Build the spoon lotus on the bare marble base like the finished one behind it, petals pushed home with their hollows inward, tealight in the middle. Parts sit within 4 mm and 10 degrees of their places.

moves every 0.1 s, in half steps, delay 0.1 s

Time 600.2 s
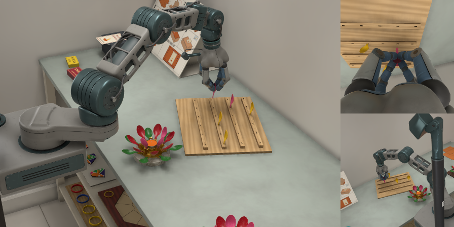C532 R543740687512599502560492580007t500488656i514500656m500514656r486500656e488659632

R409468419484440506500e446440430
R400484408481424509500e442442422
R397488405480416511500e441444424
R397496405480410513500e444454429
R397500405479406515500
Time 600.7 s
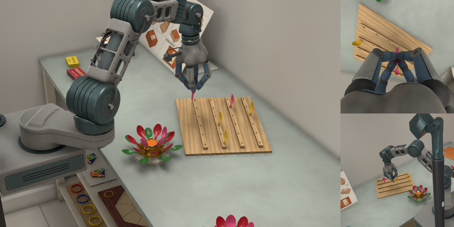C532 R520732665509599494503506600007t500488656i514500656m500514656r486500656e473644612

R399504405480408517500
R399512405482414518500
R403524406484424518500
R413536414487436517500
R443550439490456512500
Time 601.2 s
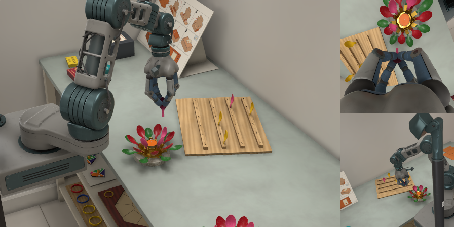C532 R494736640504599484433515573007t500488656i514500656m500514656r486500656e460635596

R474556467493476508500
R493540488496490505500
hold
R501500498
R501500498500500500500
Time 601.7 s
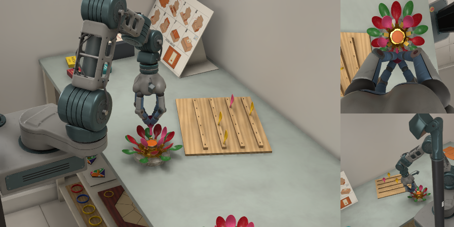C532 R489745634503598480421514560007t500488656i514500656m500514656r486500656e461636597

R500500500
R501502498502498501500
R499508496507492504500
R500512492508492507500
R500510494505496504500
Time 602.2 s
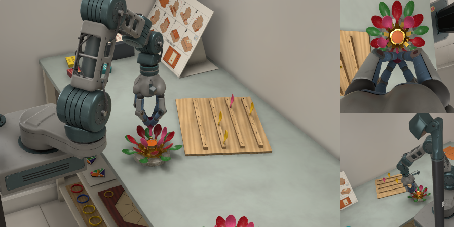C532 R489746633501599484419510557007t500488656i514500656m500514656r486500656e461636595

R501506498
R499506502
R500506500
R501508498
hold
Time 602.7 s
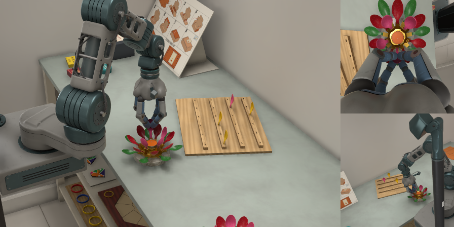C532 R489748633501599485418509557007t500488656i513500655m500514656r486500656e461636595

R501504498
hold
hold
R501502498501500498500t500506497i490500495m500488494r512500494
R499504498t500511493i482500489m500480488r520500488
R499506498501500498500t500513493i480500488m500478487r522500487
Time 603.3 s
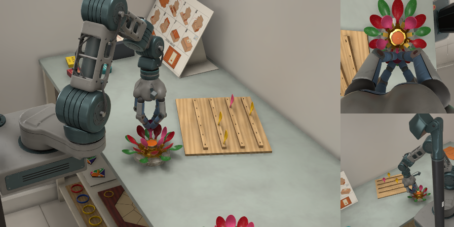C532 R489748633501599485418510557005t500489655i512500655m500513656r487500656e461636595

R501508498t500512493r521500487
R501512496m500479487
R501514496
R501516496i482500489
R501518496
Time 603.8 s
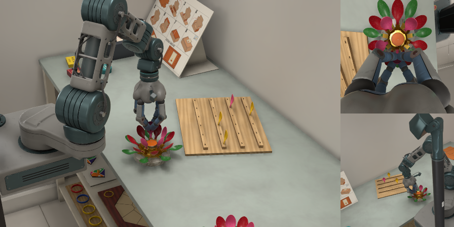C532 R489750632502599485419510557004t500489655i511500655m500512655r487500655e462637596

hold
hold
hold
hold
Rt500506497i491500495m500489494r510500495
R500506500t500499500i499500500m500501500r501500500
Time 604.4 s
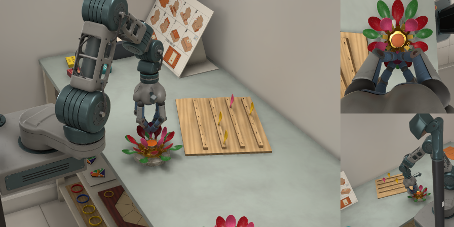C532 R489751631502599485419511557004t500489655i511500655m500512655r488500655e462637596

Rt500498500i502500500m500502500r498500500
R500504500t500497500i503500500m500502500r497500500
Rr499500499
R500500500
R500494500
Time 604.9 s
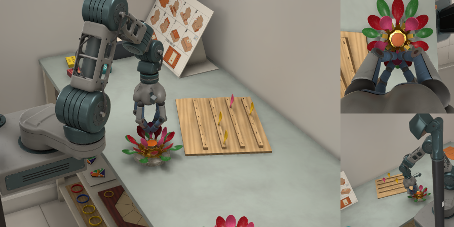C532 R489751632502599485418510557010t500487655i514500655m500516656r484500656e462637596

R499486502i501500500
R499474504t500499500m500499499
R502460509500502500500t500493501i505500501m500504500r496500500
R513444519501508498500t500491502i506500502m500506501r493500501
R532436532501516496500i506500502m500507502r494500502
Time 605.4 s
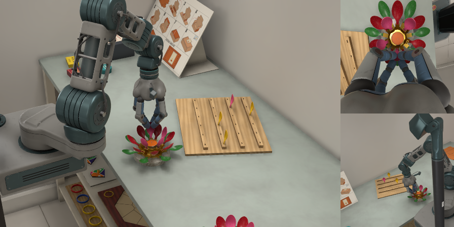C532 R489744633502599485419510558016t500482656i517500655m500517656r483500655e460635593

R561450554504532493500i505500502r496500502e520510525
R589474574507548490500m500503501r498500501e540526547
R603492583508562486500e553538568
R606500586511570484500
R606504586513578483500i501500500
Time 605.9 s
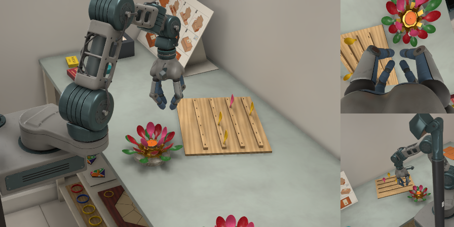C532 R509735650505599489449512585027t500477657i523500657m500523657r477500657e470641605

R606506586515582484500
R606508586517582484500
R606510586519582487500
R604514585518578489500
R604516585518574489500
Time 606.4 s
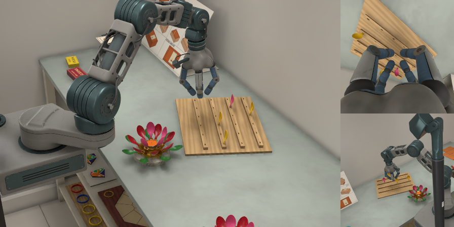C532 R536737672511599496519501598027t500477657i523500657m500523657r477500657e485654625

R605522583515564490500e553576580
R598528577515554492500e550586577
R573540555511536493500e537576559
R543544531508520494500
R519528512
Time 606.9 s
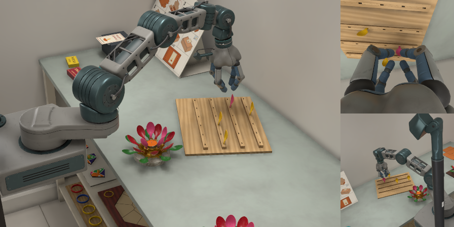C532 R558744690516599501561489578027t500477657i523500657m500523657r477500657e496672642

R508512502
R502502501501500498500
R500500500
hold
hold
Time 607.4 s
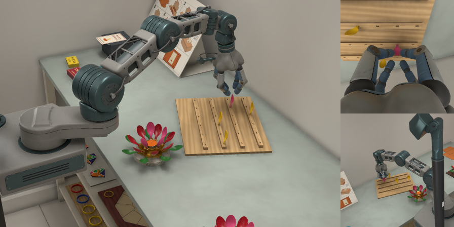C532 R560747691517598502563487577027t500477657i523500657m500523657r477500657e497673642

R504514501
R508528500
R508536500
R506534500t500505500i495500500m500495500r504500500
R502524501
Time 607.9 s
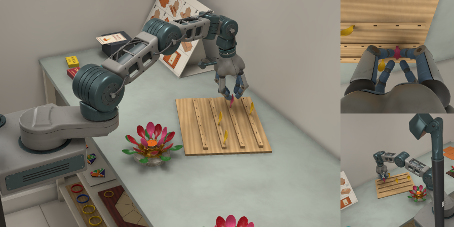C532 R562753691517598502563487577026t500478657i523500657m500522658r478500657e498676643

R502518501t500505500m500495500r504500500
R500510500t500504500i495500500m500495500r504500500
Rt500501499i498500499m500498499r501500499
Rt500504498i493500497m500493497r506500497
R500500500t500505498i493500497m500493497r507500497
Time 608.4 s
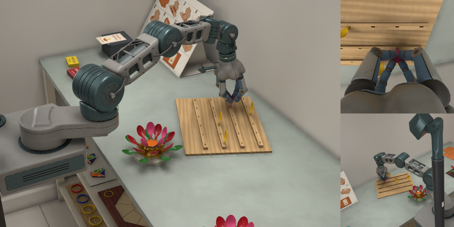C532 R562756691517598502563487577013t500484656i516500657m500516657r483500656e498678643

Rt500503500i496500499m500496499r504500499
Rt500501500
R498498499i498500499
R494498498t500501499i497500498m500496498r503500499
R494492498
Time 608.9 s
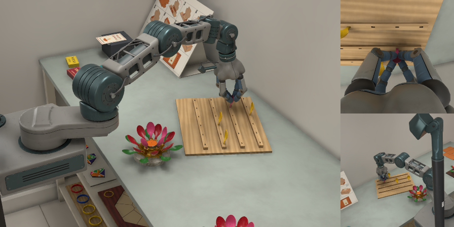C532 R561756691517598502563487577009t500486656i514500656m500514657r485500656e498677642

R494484498
R496474501
R498464499499500502500r503500498
R500452500r504500498
R497444497t500502499i496500498
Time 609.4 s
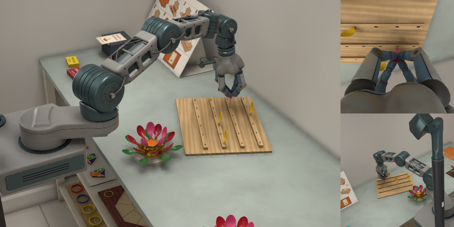C532 R560748691517599502563488577009t500486656i514500656m500514656r485500656e497673642

R484430489498490499500m500496498
R466420473494476498500
R436432448490454499500e456422437
R409452427485434500500t500502499i495500498m500495497r505500498e441414411
R395470417483416501500e433418401
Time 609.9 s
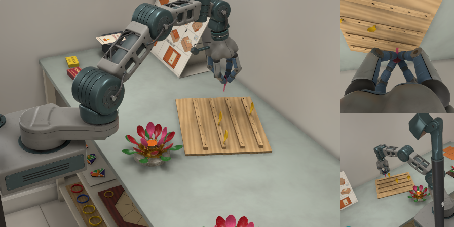C532 R548731681518598501537492593008t500486656i514500656m500513656r485500656e488656630

R391478418481406501500e427424401
R394486421479402500500e430434412
R400488422479400500500e433446416
R403492425479400502500
R405494426479400502500
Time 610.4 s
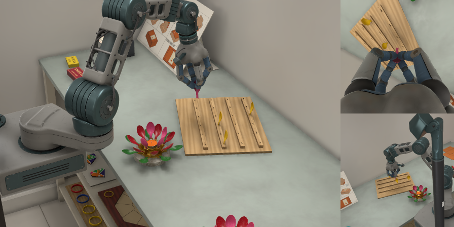C532 R522727660519598500453509588008t500486656i514500656m500513656r486500656e470640606

R406498428479400502500
R406500428477400501500
R403502425476400503500
R402506423478400504500m500496498
R397512419478402504500
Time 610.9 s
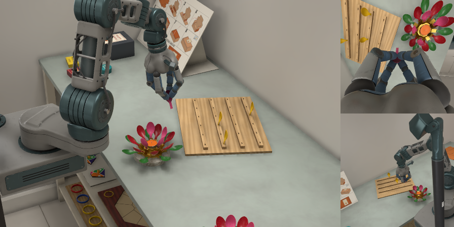C532 R498727641519598499403519515008t500486656i514500656m500513656r486500656e455631585

R397522417479406502500
R406544424480416503500
R425564436482428503500
R458572460488450505500i495499498e490502505
R486566483493472504500i495499498e495506532
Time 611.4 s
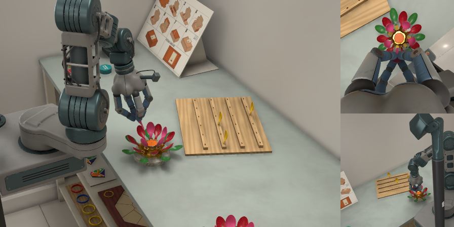C532 R477739623520598497416515447008t500486656i514500656m500513656r486500656e448629573

R500540494i495499498
R502514501r505499497
Rr505499497
R500500500r505499497
Ri495499498r505499498
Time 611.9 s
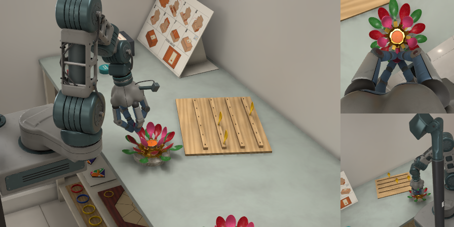C532 R477744623519598496419514444008t500486656i514500656m500513656r486500655e448630577

Ri495499497r505499498
Ri495499497r505499498
R502506499501498502500i495499497
R507512498i496499498r505499498
R506512495i496499498r505499497
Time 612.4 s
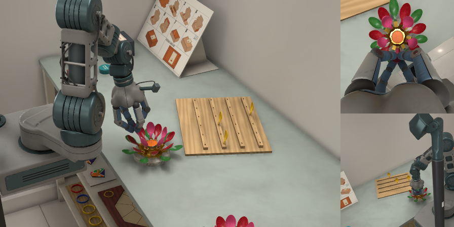C532 R478746622518598497419513443008t500486656i513500656m500513656r486500656e448630577

R502508499i496499498r505499497
R500506500i496499498r505499497
R500506500i496499498r505499498
R502508501i496499498r505499498
R502508499t500502499i495500498m500495498
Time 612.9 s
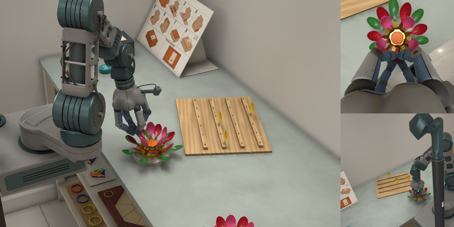C532 R478748622518598497419513443008t500486656i513500656m500513656r486500655e449631579

hold
hold
hold
R502502499501500502500t500506497i490500494m500489494r511500495
R502502499503498503500t500511494i482500489m500481488r519500489
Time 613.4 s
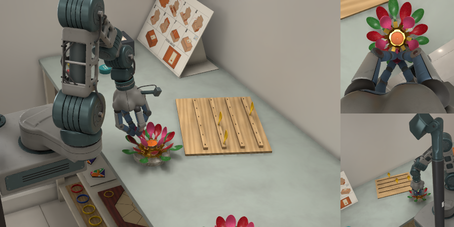C532 R478748622517598497419513443007t500487655i513500656m500513656r486500655e449631579

R502506499t500512493i480500487m500479487r520500488
R502508499r520500488
R504510499
R504514499
R505516497e499508512
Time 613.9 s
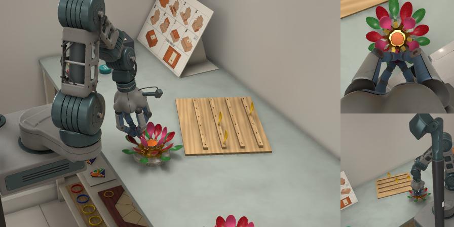C532 R479749622517599499419513442003t500490654i511500654m500512655r487500655e450631579

R507516498e497508510
hold
R504512499
hold
hold
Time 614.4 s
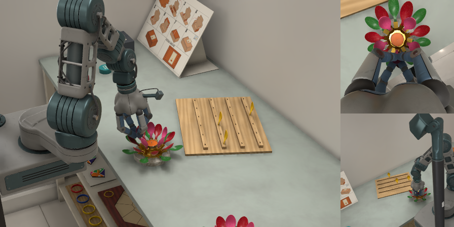C532 R479750622517599499419513442002t500490653i511500654m500512655r487500655e449632580

R504510499t500507497i484500491m500483490r517500490
R504508499t500501500i493500497m500492496r508500496
Rt500493503i504500502m500504501r498500501
R502508499t500490504i508500503m500508502r494500502
R502506499t500490504i509500503m500508502r494500502
R500500500t500493503i508500503m500506502r494500502
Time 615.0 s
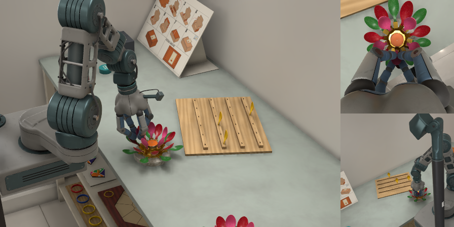C532 R479751622517599499419513442017t500482657i517500657m500518657r482500657e449632580

R498492501t500498501i503500501m500502501r497500501
R498484501r499500500
R496472501t500501499i499500500m500499500r501500500
R494462500
R490448499
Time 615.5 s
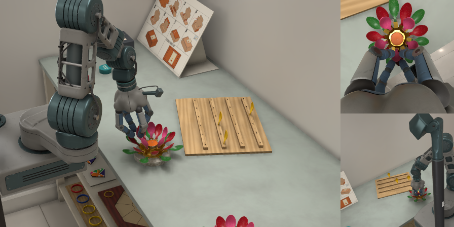C532 R478746622517599499419513442021t500480657i520500658m500520657r480500657e447631576

R482438497t500494500i506500500m500506500r494500500
R469430491499500504500t500482500i518500500m500518500r482500500
R460430486500500506500t500472500i529500500m500529500r471500500
R470440489t500465500i536500500m500537500r464500500
R485456494t500463500i539500499m500539500r461500500
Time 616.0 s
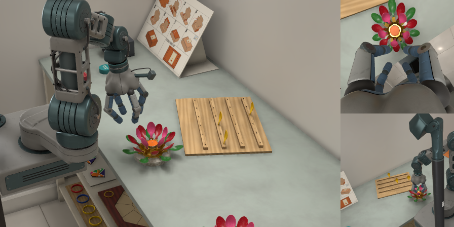C532 R471729619515599500419512442073t500453658i545500658m500545658r455500658e442629560

R496476499t500462500i540500499m500540499r460500499
Rt500466500i533500500m500533500r467500500
Rt500478499i523500499m500523499r477500499
Ri514500499m500514499r486500499
R500500500499500502500
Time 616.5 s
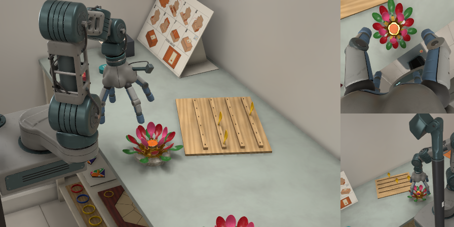C532 R471726619514599499419511442160t500407658i591500658m500591658r409500658e442629559

hold
hold
hold
hold
hold
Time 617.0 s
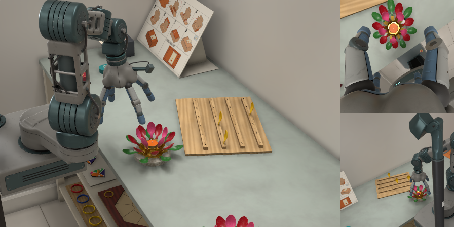C532 R471726619513599499419510442160t500407657i594500658m500594657r406500657e442629559

hold
hold
hold
hold
hold
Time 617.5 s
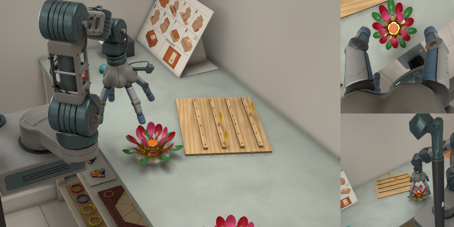C532 R471726619513599499419510442160t500407657i594500658m500594657r406500657e442629559

done
